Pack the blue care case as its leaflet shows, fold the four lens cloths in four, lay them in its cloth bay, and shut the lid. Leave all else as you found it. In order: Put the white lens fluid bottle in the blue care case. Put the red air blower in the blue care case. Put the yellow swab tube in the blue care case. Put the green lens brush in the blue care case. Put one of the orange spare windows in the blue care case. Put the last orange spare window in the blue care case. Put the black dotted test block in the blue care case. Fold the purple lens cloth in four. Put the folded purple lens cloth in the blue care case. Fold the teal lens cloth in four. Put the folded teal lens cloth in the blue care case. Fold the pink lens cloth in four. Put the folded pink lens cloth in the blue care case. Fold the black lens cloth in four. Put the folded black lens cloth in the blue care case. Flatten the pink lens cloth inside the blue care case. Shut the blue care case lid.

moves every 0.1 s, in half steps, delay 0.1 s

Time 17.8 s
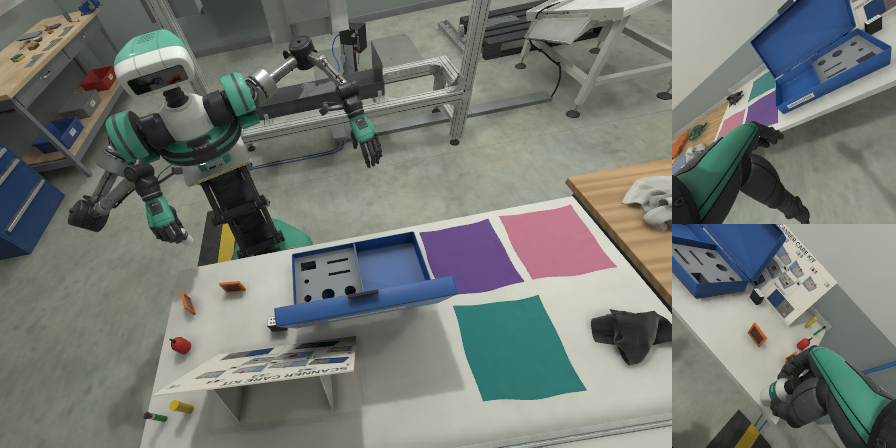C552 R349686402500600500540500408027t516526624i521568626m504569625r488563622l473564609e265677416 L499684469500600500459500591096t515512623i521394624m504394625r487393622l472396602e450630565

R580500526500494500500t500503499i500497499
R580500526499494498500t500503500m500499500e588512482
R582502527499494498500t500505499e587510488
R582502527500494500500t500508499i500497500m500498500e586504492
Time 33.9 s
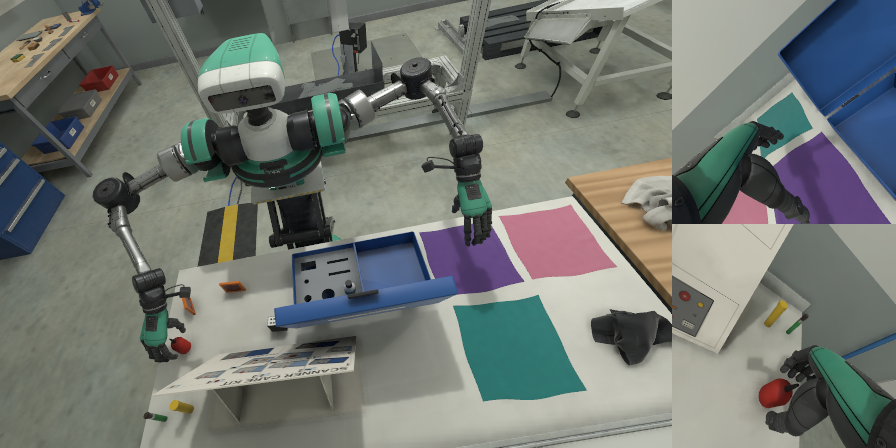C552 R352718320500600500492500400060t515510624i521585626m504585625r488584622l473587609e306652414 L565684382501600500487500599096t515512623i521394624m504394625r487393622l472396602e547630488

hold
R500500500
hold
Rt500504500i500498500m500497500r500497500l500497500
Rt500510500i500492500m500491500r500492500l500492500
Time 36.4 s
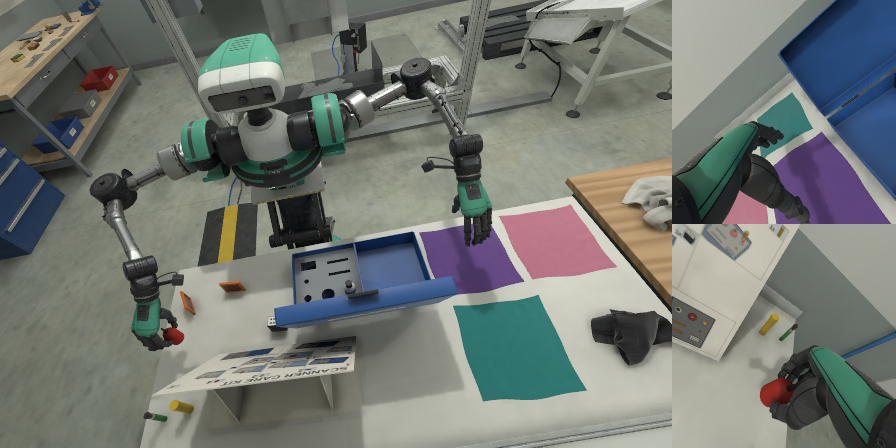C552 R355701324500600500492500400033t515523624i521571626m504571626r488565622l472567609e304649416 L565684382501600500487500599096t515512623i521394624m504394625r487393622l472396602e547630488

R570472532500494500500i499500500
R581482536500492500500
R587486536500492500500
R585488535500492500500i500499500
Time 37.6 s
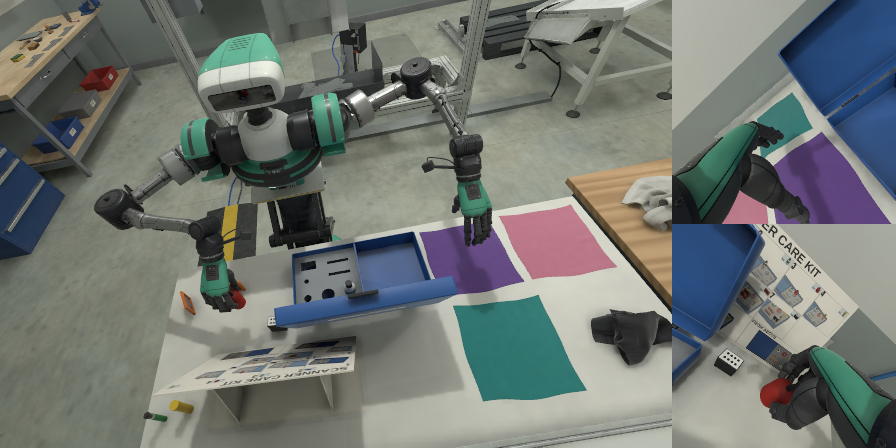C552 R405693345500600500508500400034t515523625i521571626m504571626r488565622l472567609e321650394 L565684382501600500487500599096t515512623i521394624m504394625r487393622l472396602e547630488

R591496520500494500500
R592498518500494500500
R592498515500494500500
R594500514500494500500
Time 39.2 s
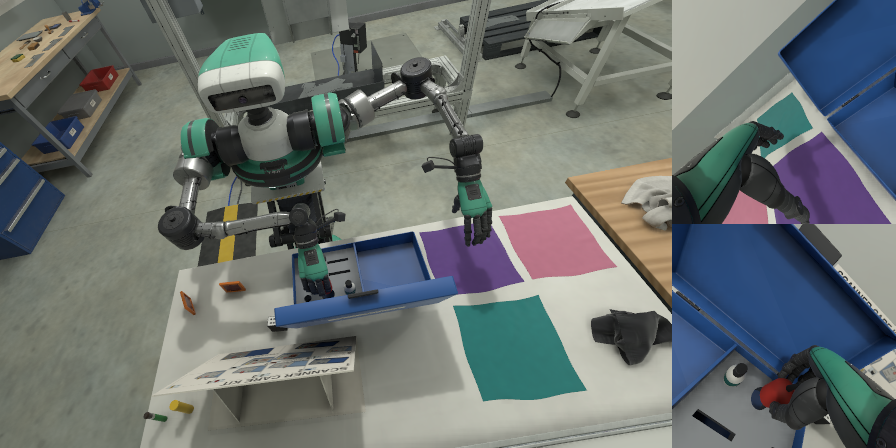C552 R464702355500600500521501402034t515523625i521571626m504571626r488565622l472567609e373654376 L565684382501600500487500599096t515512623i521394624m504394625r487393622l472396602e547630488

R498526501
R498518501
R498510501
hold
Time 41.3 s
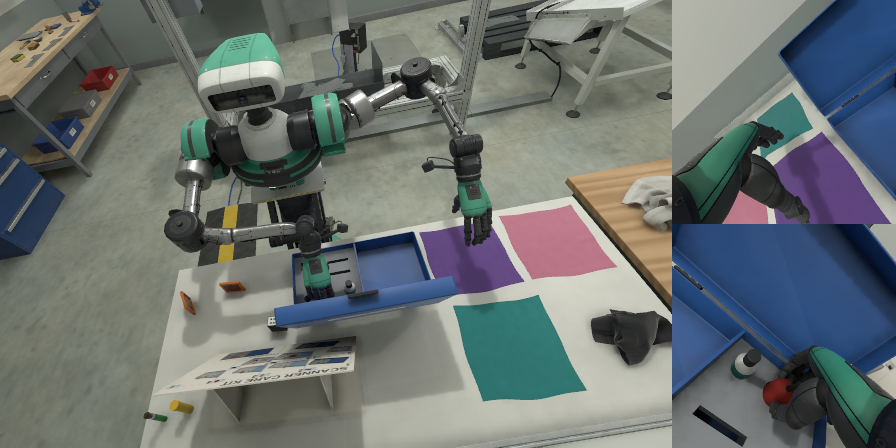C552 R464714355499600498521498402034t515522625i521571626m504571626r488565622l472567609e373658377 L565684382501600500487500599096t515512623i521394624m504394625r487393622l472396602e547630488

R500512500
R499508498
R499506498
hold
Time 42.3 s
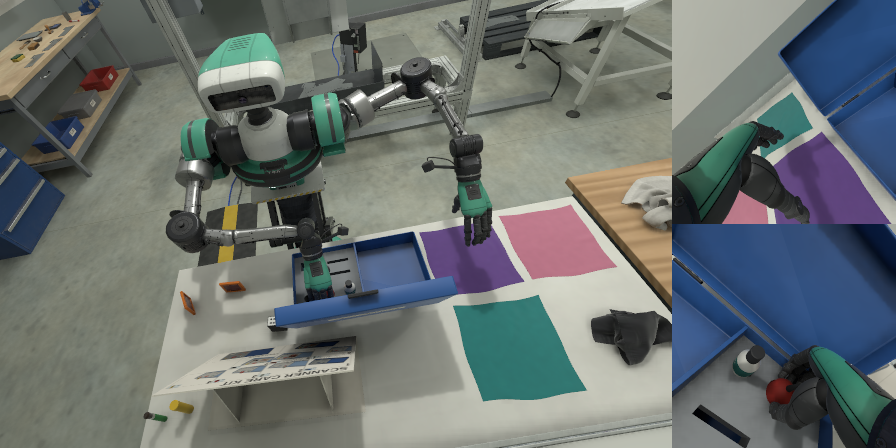C552 R464717354499600498521498402035t515522625i521572626m504571626r488565622l472567609e373659377 L565684382501600500487500599096t515512623i521394624m504394625r487393622l472396602e547630488

Rt500497500i500503500m500503500r500503500l500503500
Rt500497500i500503500m500504500r500504500l500504500
Rt500494500i500506500m500509500r500511500l500511500
R500500500i500504500m500510500r500511500l500511500
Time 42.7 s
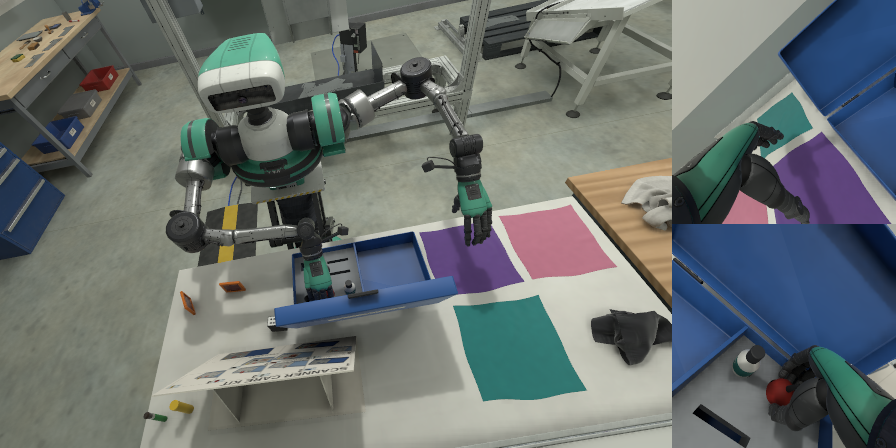C552 R464717355499600498521498402040t515519625i521575626m504572625r488570622l472572610e373659377 L565684382501600500487500599096t515512623i521394624m504394625r487393622l472396602e547630488

Rt500497500m500511500r500507500
Rm500511500
hold
Rm500511501
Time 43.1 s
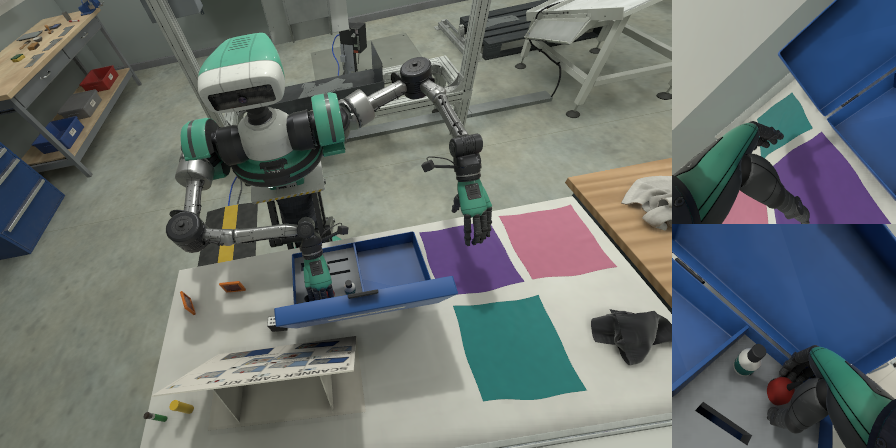C552 R464717355499600498521498402048t515515625i521579626m504576624r488578622l472581609e374659377 L565684382501600500487500599096t515512623i521394624m504394625r487393622l472396602e547630488

hold
Rm500511501
Rm500512501
hold
Rm500512501
R499492493m500512501
R499480493m500513501
R501464492
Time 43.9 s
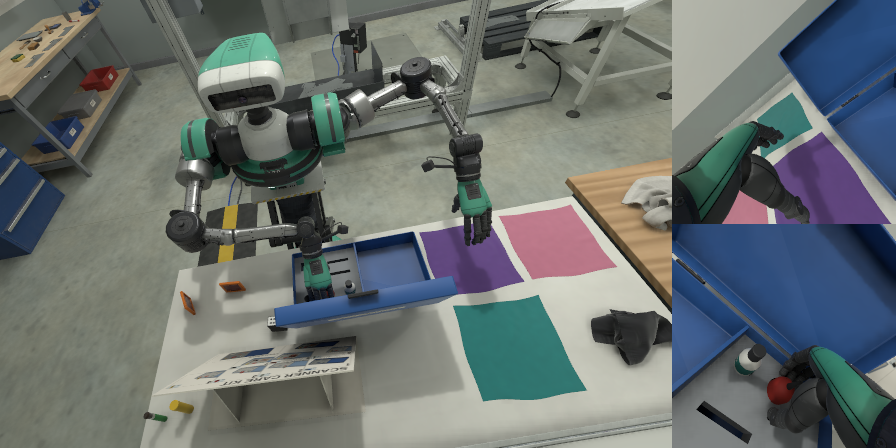C552 R464715355499600498521498402050t515515625i521579626m504581625r488578622l472581609e373659377 L565684382501600500487500599096t515512623i521394624m504394625r487393622l472396602e547630488

R500450494
R500436500m499500500
R497422503m500491500e496470495
R480426499m500490500e480476496
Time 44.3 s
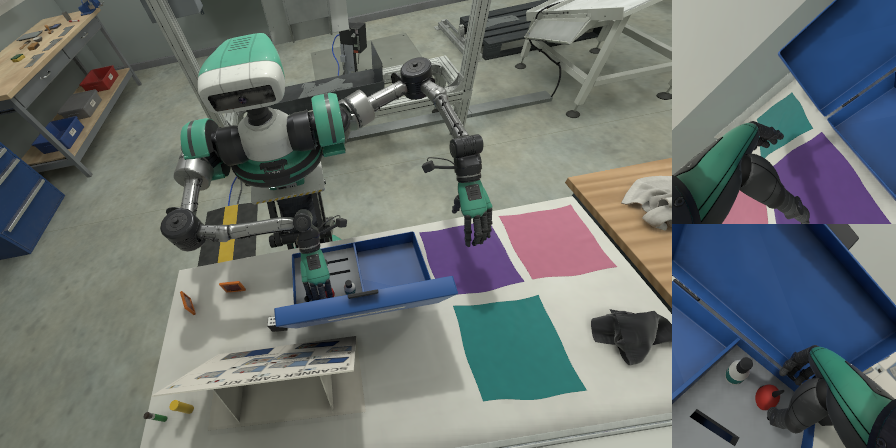C552 R464703354499600498521498402053t515515625i521579626m504586626r488579622l472581609e373653376 L565684382500600500487500599096t515512623i521394624m504394625r487393622l472396602e547630488

R455446494
R431468488502502499500m500497499
R413486485
R403494486
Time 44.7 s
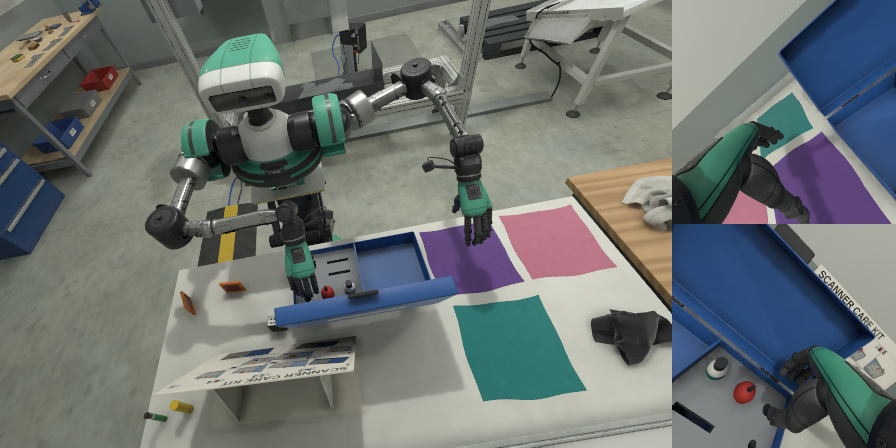C552 R452695352500600498520498402049t515515625i521579626m504579625r488579622l472581609e360650376 L565684382500600500487500599096t515512623i521394624m504394625r487393622l472396602e547630488

R402498487501502502500
R402496487501504502500
R402496484
R402496484502502499500
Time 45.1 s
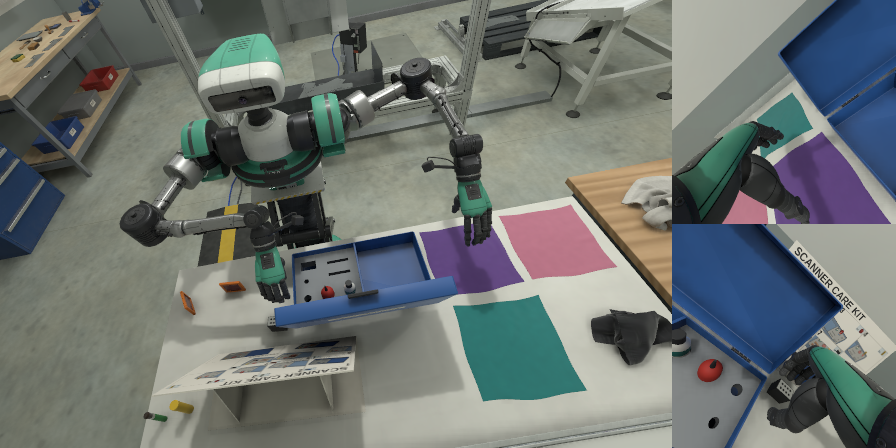C552 R431694349499600498518498402049t515515625i521579626m504579625r488578622l472581609e341650381 L565684382500600500487500599096t515512623i521394624m504394625r487393622l472396602e547630488

R400498485502502499500
R400498485501504502500
R400496485501504502500
R403496486
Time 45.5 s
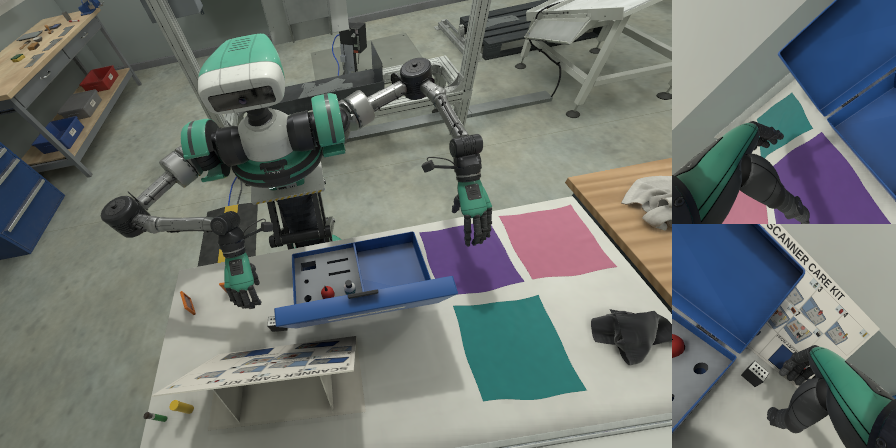C552 R411694346499600499516499401049t515515625i521579626m504579625r488579622l472581609e324649392 L565684382500600500487500599096t515512623i521394624m504394625r487393622l472396602e547630488

R402498487502502499500
R402498484
R402496484501502502500
R408496479501504502500
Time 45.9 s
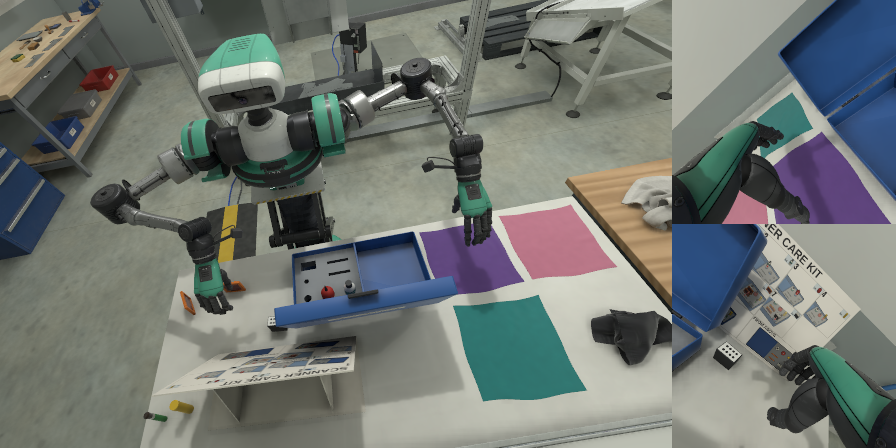C552 R391693343500600499515499401049t515515625i521579626m504579625r488579622l472581609e310648406 L565684382500600500487500599096t515512623i521394624m504394625r487393622l472396602e547630488

R415498475
R424498467
R432500461500502500500
R441500453
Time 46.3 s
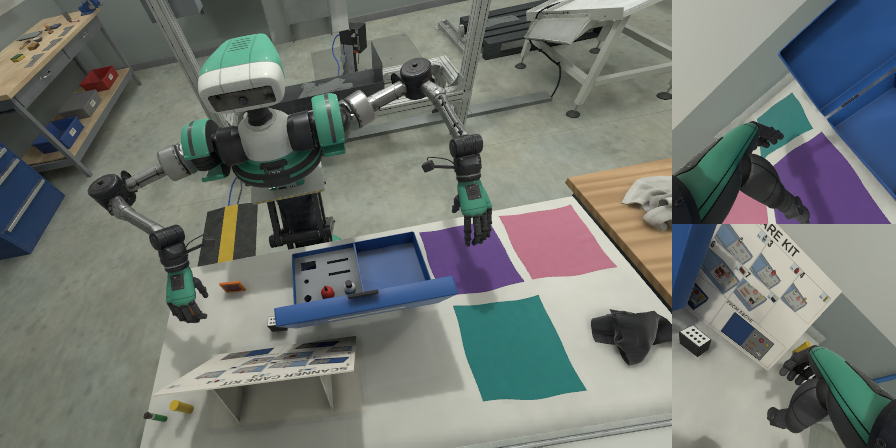C552 R376693336500600500514500401049t515515625i521579626m504579625r488579622l472581609e305648414 L565684382500600500487500599096t515512623i521394624m504394625r487393622l472396602e547630488

R449500447500502500500
R461500439
R468502432500500500500
R480504425500498500500
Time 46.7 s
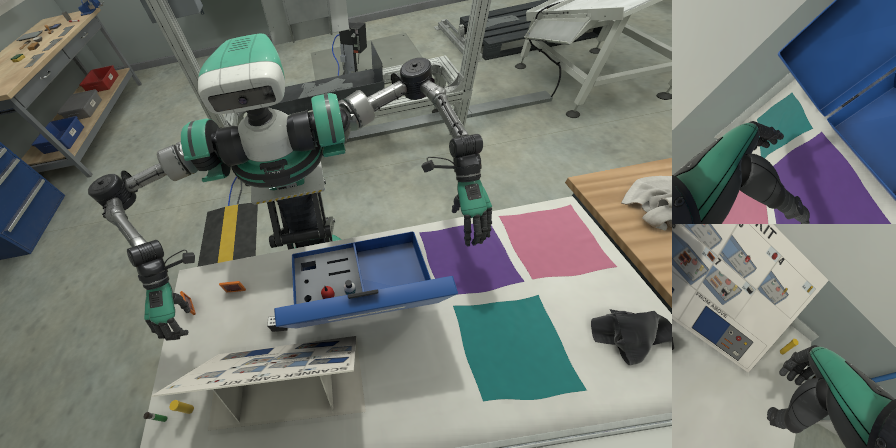C552 R367693324500600501513501401049t515515625i521579626m504579625r488579622l472581609e306648412 L565684382501600500487500599096t515512623i521394624m504394625r487393622l472396602e547630488

R488504418
R495504412e540500445
R501504406498498501500e548498440
R506502403
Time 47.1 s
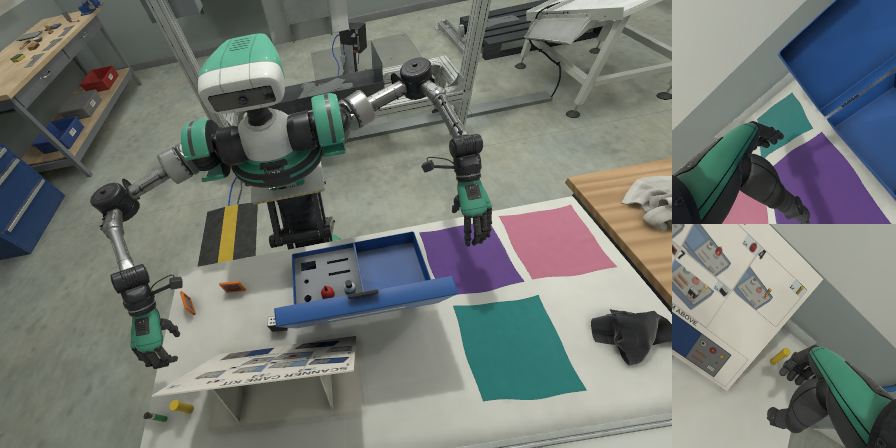C552 R366694306500600501514501401049t515515625i521579626m504579625r488579622l472581609e314649401 L565684382501600500487500599096t515512623i521394624m504394625r487393622l472396602e547630488

R508504406
R508504408
R508502417497498500500
R507506431
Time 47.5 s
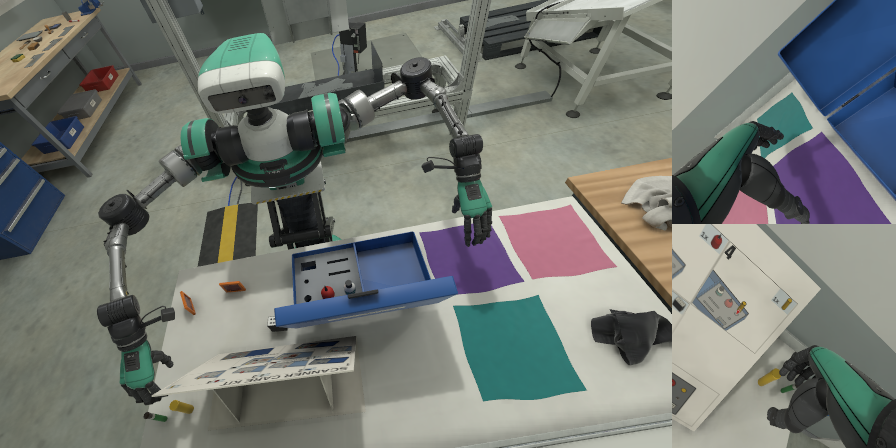C552 R367695287500600501515501401049t515515625i521579626m504579625r488579622l472581609e328650388 L565684382501600500487500599096t515512623i521394624m504394625r487393622l472396602e547630488

R504512446
R503520466
R501528483
R500530494
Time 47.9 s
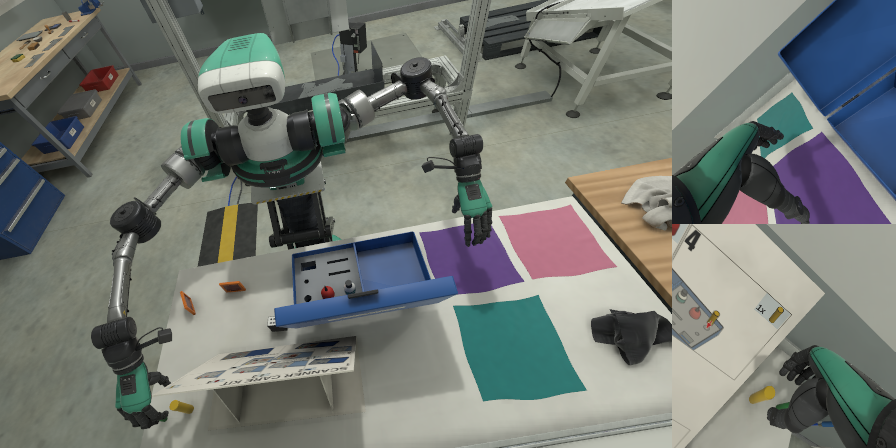C552 R368699279500600501516501401049t515515625i521579626m504579625r488579622l472581609e337651383 L565684382501600500487500599096t515512623i521394624m504394625r487393622l472396602e547630488

R500526500
R500514500
R500506500
hold
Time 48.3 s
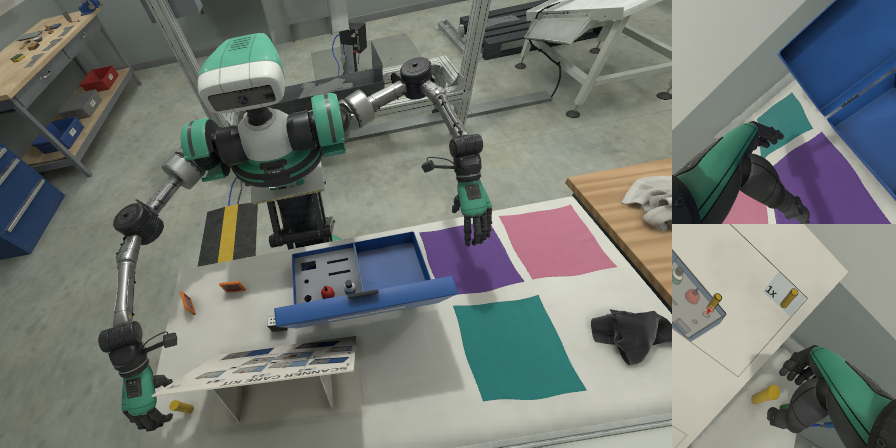C552 R368703279500600500516500401049t515515625i521579626m504579625r488579622l472581609e337653383 L565684382501600500487500599096t515512623i521394624m504394625r487393622l472396602e547630488

hold
hold
R502508499
R503520497
R503530497
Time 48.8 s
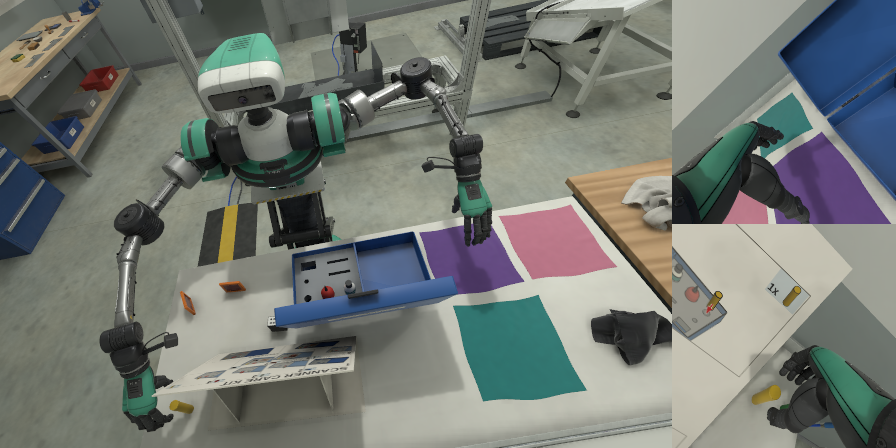C552 R368705279500600500516500401049t515515625i521579626m504579625r488579622l472581609e338653383 L565684382501600500487500599096t515512623i521394624m504394625r487393622l472396602e547630488

R502532499
R500528500
R500524500
R500520500
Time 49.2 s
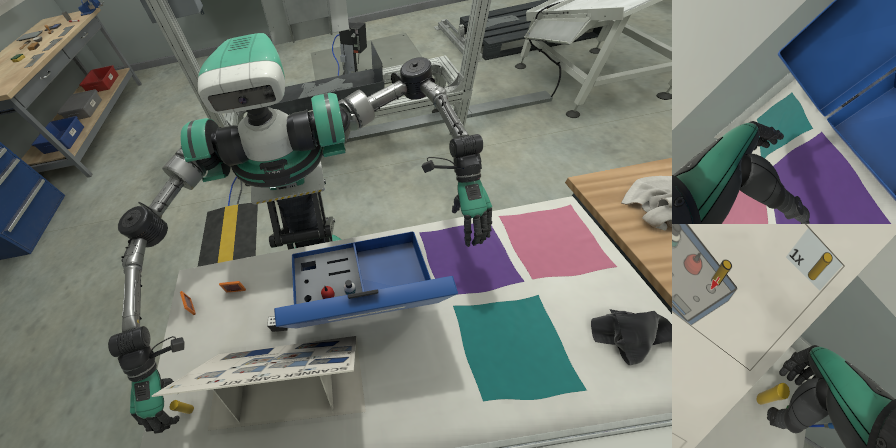C552 R368711279500600500516500401049t515515625i521579626m504579625r488579622l472581609e339656383 L565684382501600500487500599096t515512623i521394624m504394625r487393622l472396602e547630488

R500516500
hold
R498502501
hold
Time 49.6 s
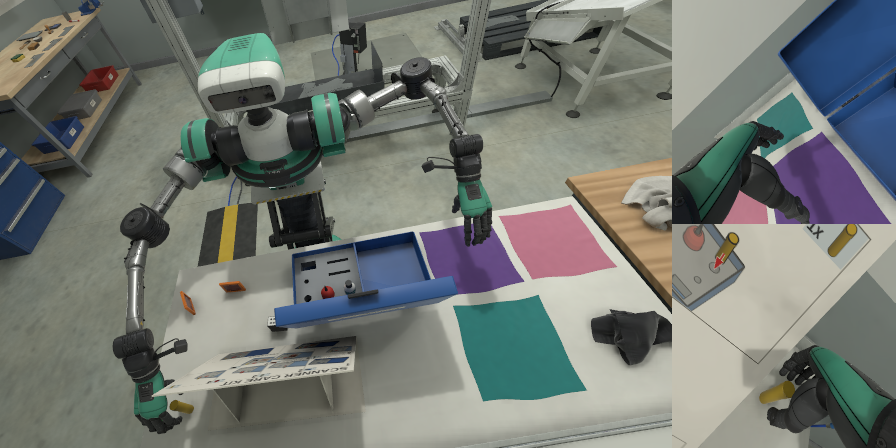C552 R369713279500600500516500401049t515515625i521579626m504579625r488579622l472581609e339657383 L565684382501600500487500599096t515512623i521394624m504394625r487393622l472396602e547630488

hold
Rt500503499i500496499m500498500r500497500l500498500
Rt500508499i500491499m500492500r500491500l500493500
Rt500512500i500488500m500488500r500488500l500489500
Rt500511500i500489500m500488500r500487500l500489500
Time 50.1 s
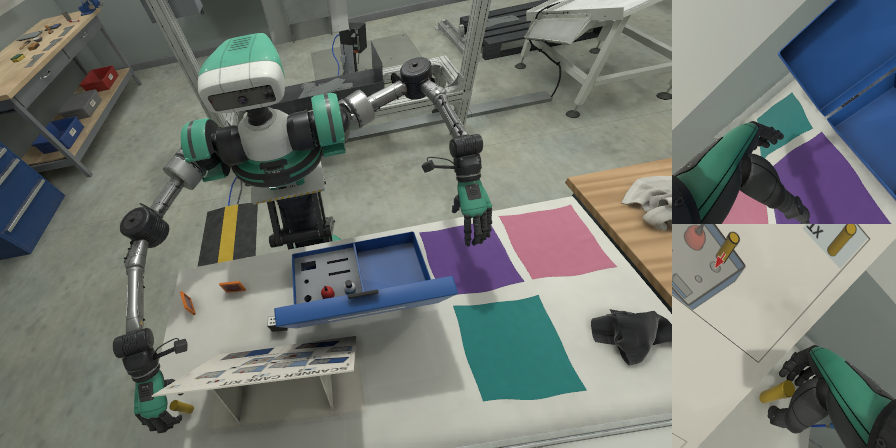C552 R368713279500600500516500401038t515520624i521572625m504574625r488573622l472576610e339657383 L565684382501600500487500599096t515512623i521394624m504394625r487393622l472396602e547630488

Rt500510500i500490500m500489500r500494500l500489500
Rt500503500i500495500m500495500r500495500l500495500
Rt500503500i500497500m500496500l500495500
Rt500501500i500499500m500500499r500494500l500494500
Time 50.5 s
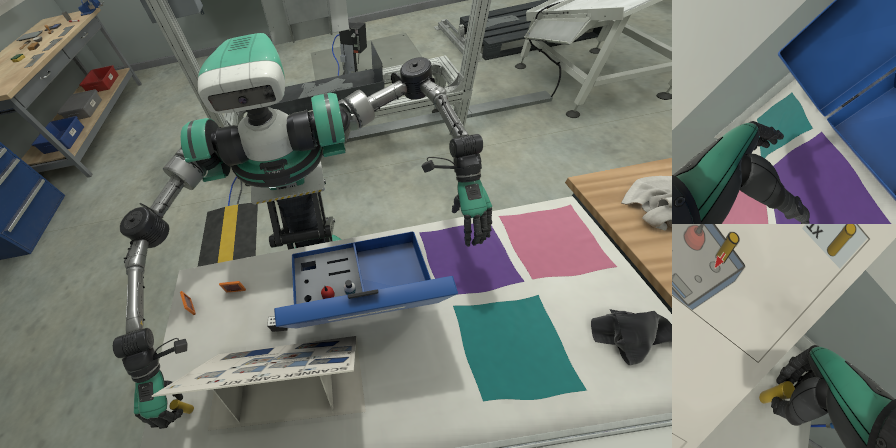C552 R368713279500600500516500401018t515529624i521562625m504562625r488563622l472565610e339657383 L565684382501600500487500599096t515512623i521394624m504394625r487393622l472396602e547630488

Rt501506498i500498499m500499499
Rt501510497i500496498m500498499
Rt501510497i500495498
Rt500505499r500499500l500499500
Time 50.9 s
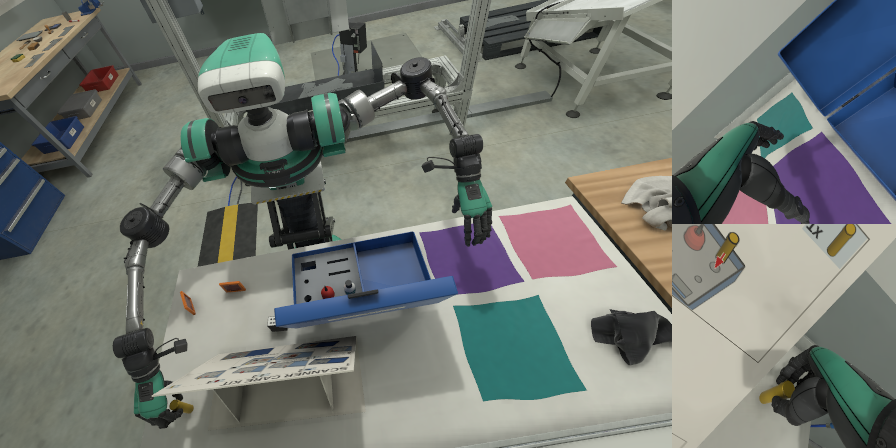C552 R368713279500600500516500401016t515532624i521562625m504563625r488558622l472559610e339657383 L565684382501600500487500599096t515512623i521394624m504394625r487393622l472396602e547630488

Ri500496499m500497499
hold
Rr500499500
hold
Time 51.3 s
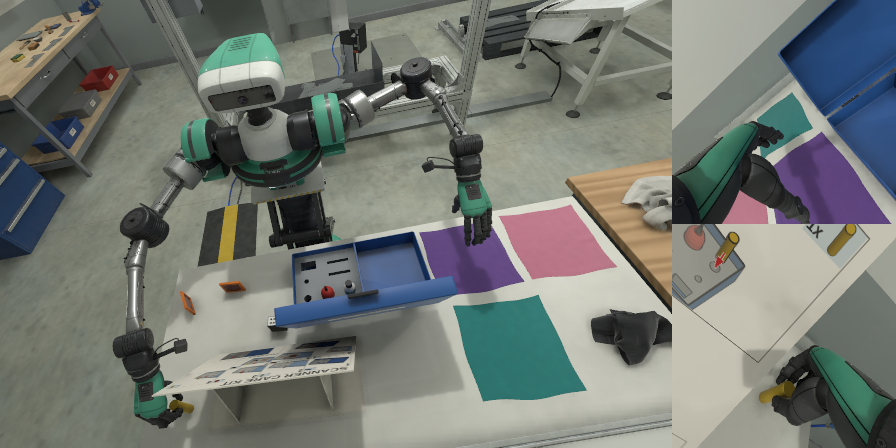C552 R368713279500600500516500401016t515531624i521561625m504562625r488556622l472558610e339657383 L565684382501600500487500599096t515512623i521394624m504394625r487393622l472396602e547630488

hold
R500488500
R500474500
R500456500
R501446504
